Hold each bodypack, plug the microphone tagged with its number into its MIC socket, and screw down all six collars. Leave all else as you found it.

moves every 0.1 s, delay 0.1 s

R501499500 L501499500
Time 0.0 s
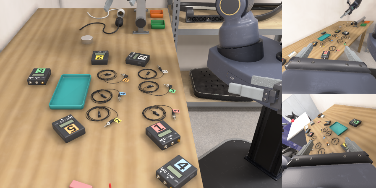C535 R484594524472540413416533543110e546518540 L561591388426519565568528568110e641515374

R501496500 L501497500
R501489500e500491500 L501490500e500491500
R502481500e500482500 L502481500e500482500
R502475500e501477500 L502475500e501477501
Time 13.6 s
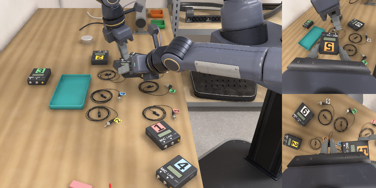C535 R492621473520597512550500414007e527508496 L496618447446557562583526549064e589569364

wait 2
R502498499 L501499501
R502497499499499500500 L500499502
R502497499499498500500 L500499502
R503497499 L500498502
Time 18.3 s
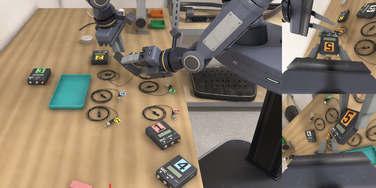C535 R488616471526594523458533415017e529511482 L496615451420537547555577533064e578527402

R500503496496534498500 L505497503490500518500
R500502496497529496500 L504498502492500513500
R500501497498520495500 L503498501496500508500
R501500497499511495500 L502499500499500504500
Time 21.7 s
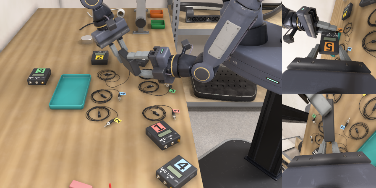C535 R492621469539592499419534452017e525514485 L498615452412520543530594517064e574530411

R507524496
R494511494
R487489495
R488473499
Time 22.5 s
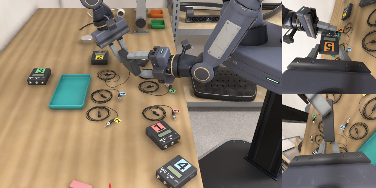C535 R493622469539592499419534452018e525514485 L498615452412521544531594517064e574530411

R506524497
R494512494
R488491494
R488477498
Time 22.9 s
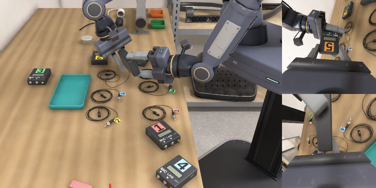C535 R492628468540591500420535452018e522518483 L497615451411520541529594517064e574530411

R492473501
R498478503
R501487503
hold
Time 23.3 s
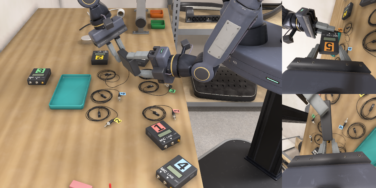C535 R489618469540592499419535452017e524514485 L497615452412520542530594517064e574530411

hold
hold
R504504499496500507500
R505509499493500513483
R505505500495500510500
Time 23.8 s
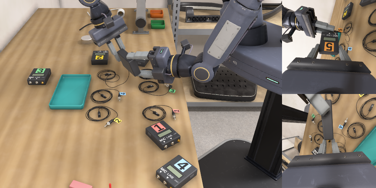C535 R490620469534594496417527451017e527511488 L497615452412520542530594517064e574530411

hold
hold
hold
hold
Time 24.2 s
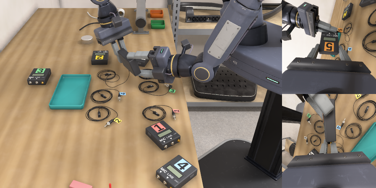C535 R490621469528596493416521450010e528509489 L497615452412520543530594518064e574530411

R502499500500500499500
R503499500504500493500
R503499500508500487500
R503500500509500484500
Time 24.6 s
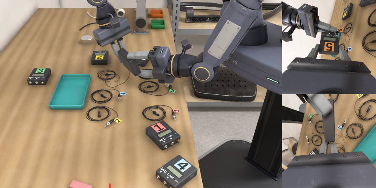C535 R490621469534594496417528452010e527511487 L497615452412520543530594518064e574530411

R503499501509500483500
R503499501509500484500
R503499501509500486500
R503499500506500491500
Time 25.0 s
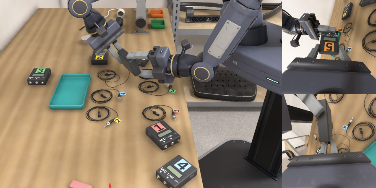C535 R491621469557582509428555458010e518525480 L497615452412521543530594517064e574530411

R503499500502500496510
R502499500500500499509
hold
R502500500
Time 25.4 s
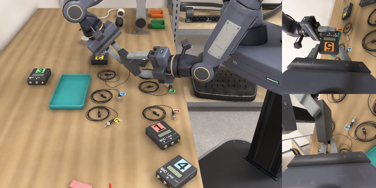C535 R491621469559580510430558459010e517527479 L497615452412520543530594517064e574530411

hold
hold
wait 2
R495491501
R489484500 L502499498
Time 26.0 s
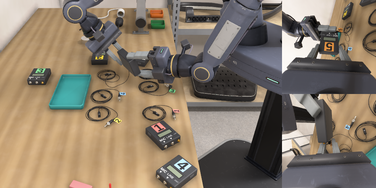C535 R491621469560580511430558459019e517527479 L497615452412520542530594517064e574530411

R487486498496504503500 L503499491501499499500
R489493495492508506497 L502499481502496496500
R495502493489511509500 L487501475505490487500
R500509491487513511500 L471504471509484479500
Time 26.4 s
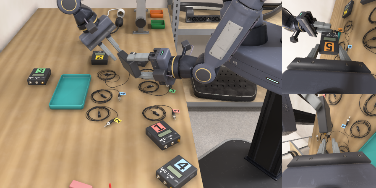C535 R486616468557582503425553460019e517526482 L497615448411522540532593519064e575529409

R503513491486513511500 L463505470513481476500
R503514492487513512500 L462508469516480475500e500502496
R502513491488513512500 L462511470519480478500e494513496
R502512492487514513500 L461514470522480480500e490525488
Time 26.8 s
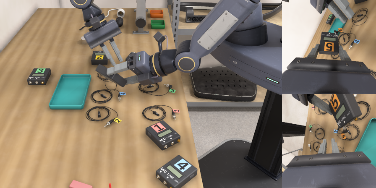C535 R486622464541588477411532467016e520518490 L483618435415547524552572545064e576527407

R501512492488513513500 L463517473524480484500
R501512492489513513500 L462519472526480487500
R501510493490511511500 L462522474527481491500e492570465
R501508495492509510500 L462523473527481494500e494580475
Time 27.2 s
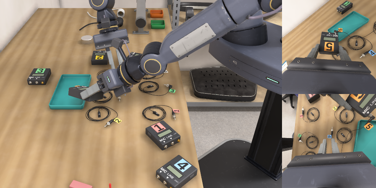C535 R486628460517588455402510482016e522514500 L465626424423561519548536580064e572543397

R501504498496506506500e499501511 L469523476523483497500e496575491
Re499501506 L479521481516488499500
L489519489510493500500
L496517496
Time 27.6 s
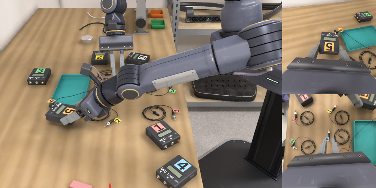C535 R486630459505585448400500490016e522514506 L452636414423560521529504596064e570572392

L500516499501498501500
L501514500
L502508500
L502502501
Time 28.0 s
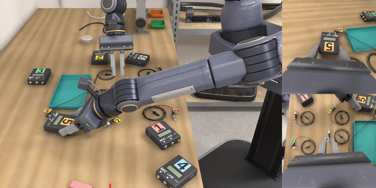C535 R486630459505585448400500490016e522514506 L450643412422559520525500597064e570581396

hold
hold
L502499500
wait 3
L502498500
hold
hold
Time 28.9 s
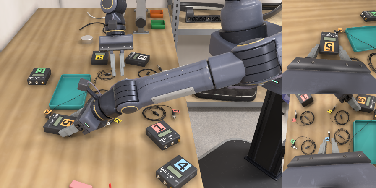C535 R486630459505585448400500490016e522514506 L450643412422559520525500597064e570581396

hold
L502499500500500500519
hold
hold
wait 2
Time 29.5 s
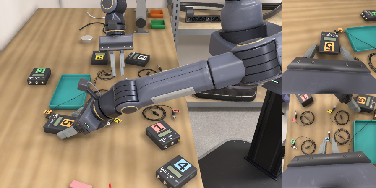C535 R486630459505585448400500490016e522514506 L450643412422559520525500597083e570581396

hold
L502496500
R501500499 L504488500
R501501499 L509480499
R502501499 L519475495500496499500
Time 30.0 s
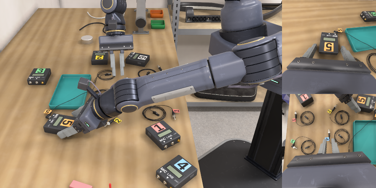C535 R486630459505585448400500490016e522514506 L451640412422559520525500597083e570576392

R502501499 L529476489500492498500e506437485
R502501499 L535483485499490497500e505433501
R501502499 L537494484500489496500
R501502500 L537498484500488496500
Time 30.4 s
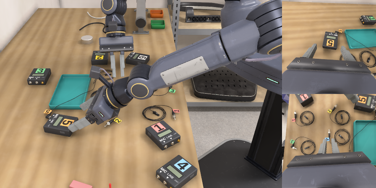C535 R486631459505585448400500490016e521515506 L461633408422561513516500599083e572554390

R501502499 L541499481500486495500
R501503498 L549497477500483494500e502460560
R501504498499500501500 L555497474500481494500e504469564
R501505498 L557496473500480495500e506478561
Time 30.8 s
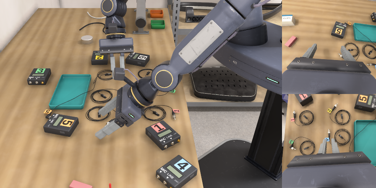C535 R486633458505585448400500490016e521516505 L479632400425566497496499600083e572533410

R502505498 L557497473500480495500e507486553
R501505497 L558498474501480494500e508492546
R501504498 L558499475501480494500e508496539
R501504498 L558499476501480494500e508496529
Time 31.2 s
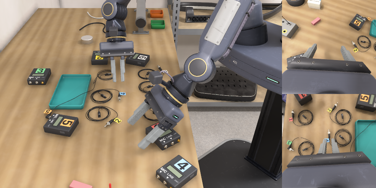C535 R486636457505585447400500490016e519518505 L506631387436573476463499593083e577525437

R501503499 L558499476502480494500e507494518
R501503499 L556500477503481495500e506494509
R502502499 L544506480502485496500e500501505
R502501499 L520515487501493498500e492514501
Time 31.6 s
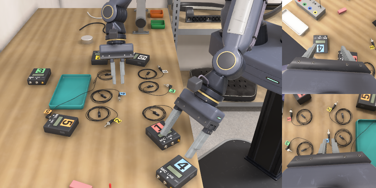C535 R486637457505585447400500490016e518519505 L528630377449578463440499580083e579523442

R501500499 L505517493500497499500
hold
hold
hold
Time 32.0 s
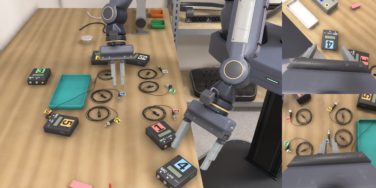C535 R486638456505585447400500490016e518520505 L532636373453579460435499576083e576528442

L501500500
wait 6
L501500499
hold
hold
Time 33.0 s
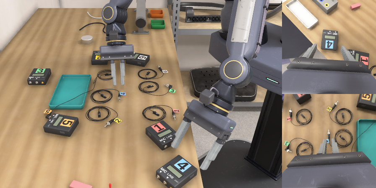C535 R486638456505585447400500490016e518520505 L532636373453579460435500576083e576528442

L501499500
R501500499 L500500500
R502505493500501500500 L497504497500501500500
R503509487500502500500 L494508493
R503511487 L494511493500501500500
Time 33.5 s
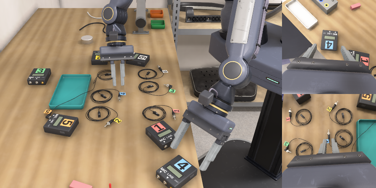C535 R486639455505585447400500491016e517520505 L531637373453579460435500576083e575529442

R502510490500501500500 L495512495
R502509494 L497513497
R502508496 L499512498
R501505498 L501507499
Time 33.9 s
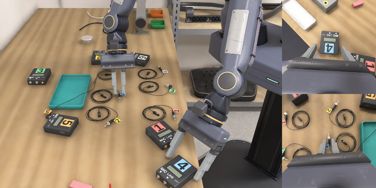C535 R487644451504585447400500493016e514525502 L529643370453579461436500577083e572536440

hold
hold
R501499499500500500484 L501499500500500500460
L501499500500500500460
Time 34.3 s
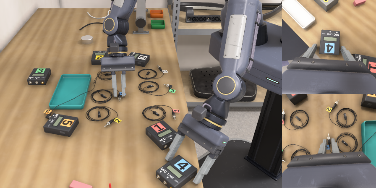C535 R487645450504585447400500493016e514526502 L529644370453579461436500577083e571536440

L501499500500500500460
hold
L501499500500500500460
L501500499500500500460
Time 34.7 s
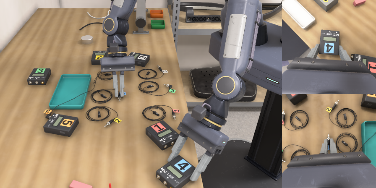C535 R487645450504585447400500493007e514526502 L529644370453579461436500577064e572536440

L501500499500500500490
L502500500500500500490
L502500500500500500490
hold
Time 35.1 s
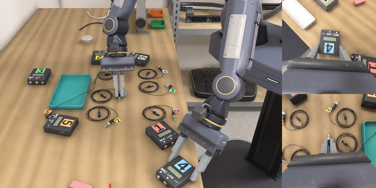C535 R487645450504585447400500493007e514526502 L529644370453579461436500577064e572536440

hold
hold
hold
R502491500 L501490500
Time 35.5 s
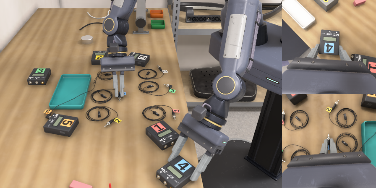C535 R487645450504585447400500493007e514526502 L529644370453579461436500577064e572536440

R501482500500499500500 L499480502500502500500
R497472497500494500500 L490471511500510501500
R493469493500487500500 L481470523500518500500
R487475487500478500500 L472478534500526500500
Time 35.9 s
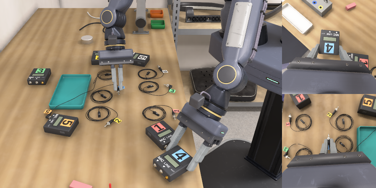C535 R485637449507585447401500487007e517521501 L526635374449579466444500583064e575529438

R482484483500472501500 L466486541500533501500
R480490483501470500500 L465491543500535501500e502493482
R480489483500469500500 L465491544500535501500e500496480
R480488483500468500500 L465490546501536500500e497501482
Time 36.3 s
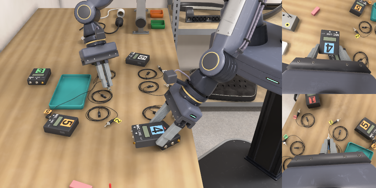C535 R476629442531585457418500442007e514528490 L509629394439579497495501600064e578520429

R481490484500470501500 L467490544501535500500e494508489
R485490484500474501500 L470491542501533501500e491514496
R491491485499478500500 L473493538500530501500
R503494488499487500500 L478495528500519500500
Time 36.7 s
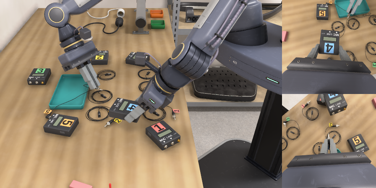C535 R469625435545585472447500415007e509544480 L495626412445579526543500590064e575525427

R511498491 L484497517500508500500
R510498495 L492497508
hold
R502499499
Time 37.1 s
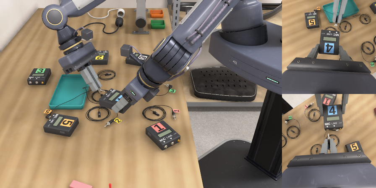C535 R472625433546585473450500413007e510543479 L490626416447579530549500587064e574528428

hold
hold
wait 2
R502499500501499501500 L500499500
R503499500502499502500 L499499501
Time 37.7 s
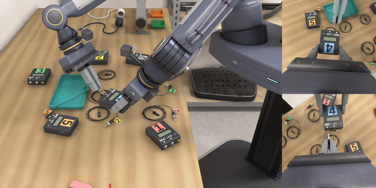C535 R472625432546585473450500413007e510543479 L490626416447579530549500587064e574528428

R504499500
R504499500501500502500 L500498501
R504499499 L499498501
R504499498 L499499502
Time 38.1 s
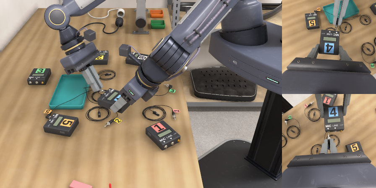C535 R473625432544587475451500413007e511540478 L489625417447579530549500587064e573529429

R504499498 L499499502
R505499498 L498499502
hold
L500498501501500501500
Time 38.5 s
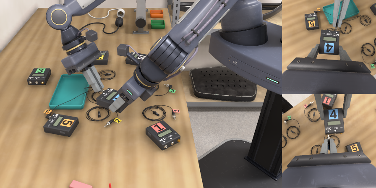C535 R474625432543587476451500413007e512540478 L488626417447579530549500587064e573529429

hold
hold
R504499499 L498498501
R506499498 L496498503
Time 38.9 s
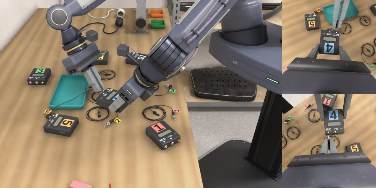C535 R474625432543587475451500413007e512539478 L488626417447579530550500587064e573529429

R508499496 L496498503
R510499495 L495498503
R510499495 L494498504
R509499495
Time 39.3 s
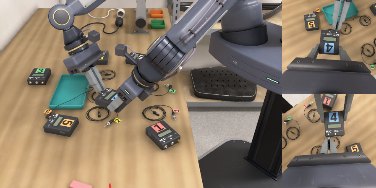C535 R475625431542588476450500413007e513538478 L487626418448580531551500586064e573530429

L495498504
hold
L495497504
hold
R509498495
R506499497 L497498502
R503499499 L500498501
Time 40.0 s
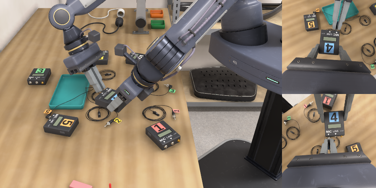C535 R475625432542588476450500413007e513538478 L487626418448580531551500586064e573530429

R502499499 L501498500
R501499500499500499510 L501498500
R501499500500500500508
R501499501500500500500
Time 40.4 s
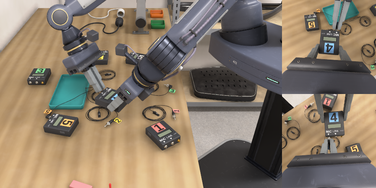C535 R474625431543587475451500413007e512539478 L487626418447579530549500587064e573530429

L502498499
R502500500500500501500
R502502499504500507500
R503504500508500513500 L501499500
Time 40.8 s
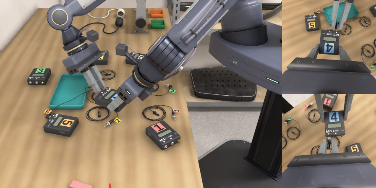C535 R474626431542587476451500413015e513537477 L487626418447579530549500587064e573530429

R503504500509500515500
R502504500508501515500
R501502500505500510500
hold
